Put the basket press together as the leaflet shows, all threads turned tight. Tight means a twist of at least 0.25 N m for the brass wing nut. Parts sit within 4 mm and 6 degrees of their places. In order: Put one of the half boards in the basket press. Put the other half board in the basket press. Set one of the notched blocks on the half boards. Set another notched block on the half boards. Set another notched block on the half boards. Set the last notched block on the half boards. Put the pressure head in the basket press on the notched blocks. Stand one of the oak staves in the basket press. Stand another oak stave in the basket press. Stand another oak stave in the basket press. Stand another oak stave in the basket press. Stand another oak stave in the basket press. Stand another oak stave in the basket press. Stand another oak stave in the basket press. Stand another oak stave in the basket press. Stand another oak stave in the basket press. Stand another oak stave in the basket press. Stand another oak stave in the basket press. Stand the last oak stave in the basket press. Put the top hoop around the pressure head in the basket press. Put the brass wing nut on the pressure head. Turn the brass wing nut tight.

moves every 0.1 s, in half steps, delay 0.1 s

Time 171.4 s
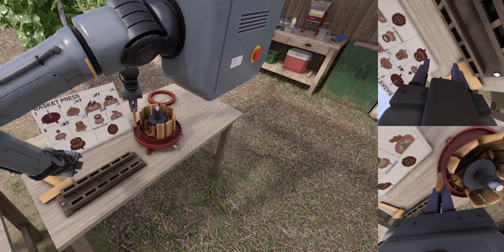C539 R442654461500600500595500531011e500558495 L391678384480580557496557418056e409557307

R530520509 L433520422485430469500
R509506501 L431520423487428475500
L431520418489428479500e494496507
L439524426491432484500
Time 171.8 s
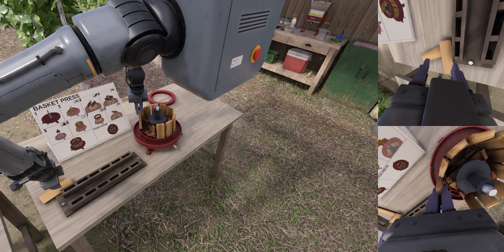C539 R447658462499600500596501529011e505561498 L376682366473590535551544426056e409554306

L455536456494452492500
L474544480496476495500
L491530495497490499500
L496508500
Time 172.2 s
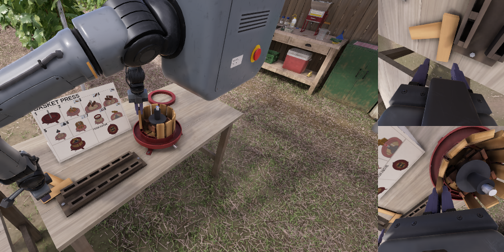C539 R447658462500600500596500529011e505561498 L367690357470593523574537444056e409558310

hold
hold
hold
L500504500
R501504497 L493522505500502500500
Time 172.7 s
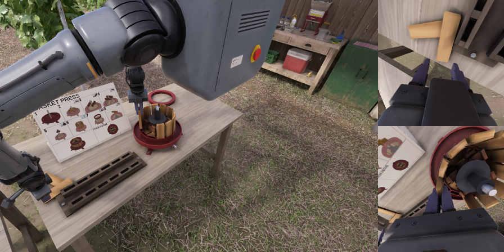C539 R447658462500600500596500529011e505561498 L367690357470593523574538444056e409559310

R505508496502502499500 L489540509
R505514496 L488542512
R503518497 L490534506
R501522497 L490530506
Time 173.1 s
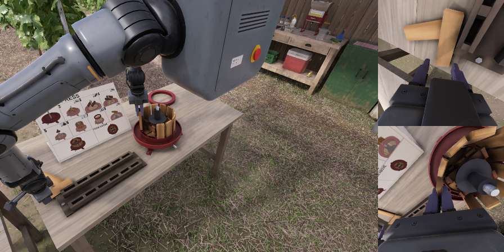C539 R448660462500600501596500529011e504562497 L365698359470593523573538444056e409566316

R500528500 L492526506500500500460
R500534500 L496516506500500500460
R500534500 L498506501498500501460
R500520500
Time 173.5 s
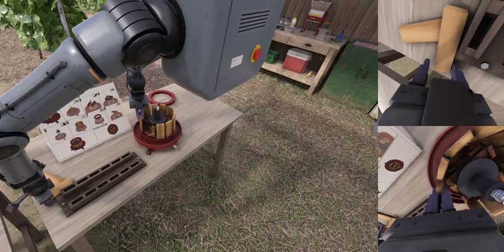C539 R448667461500600501596500529011e504565495 L363703360470593523573538444056e410571320

hold
L500500500500500500460
L500500500500500500490
L500500500500500500490
L500500500500500500490
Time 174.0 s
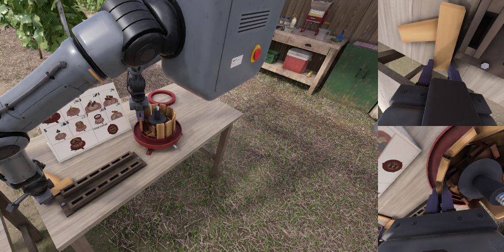C539 R448668461500600501596500529011e504566494 L363703360470593522573537443039e410571320

hold
hold
hold
hold
hold
R500502500500500500513
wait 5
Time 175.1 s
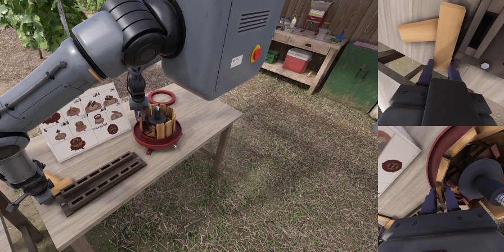C539 R448669461500600501596500528024e504566494 L363703360470593522573537443039e410571320

R498480501e497484508 L501480502
R497446499498498501500 L502448504501502497500
R484418492493486509500 L515436524504504490500
R465408480485466521500 L541452556510508478500
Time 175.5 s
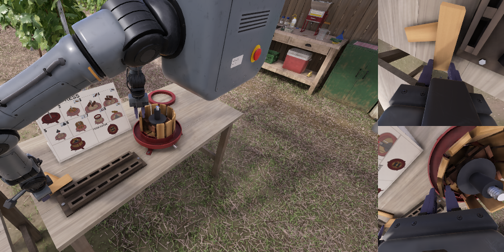C539 R447661461499600499595502531024e504563496 L364696360471593523573537443039e409566317

R452406473479452533510 L566470585515510468500
R442402466478444540500 L573474597518512464500
R453422470484454535500 L574474599519514462500e486502530
R476462484493478518500 L576476598519514462500e486508539
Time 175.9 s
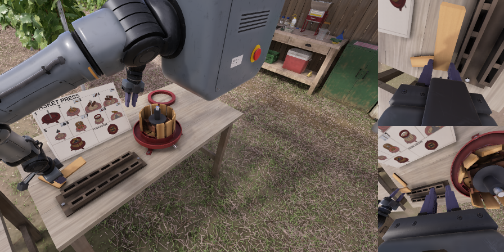C539 R436640454477595481574530560031e510554506 L378688379496593535576526440039e406562317

L576476598519512462500e491514541
L576474598521512463500e494520544
L574472599521512463500
L573472597521514463500
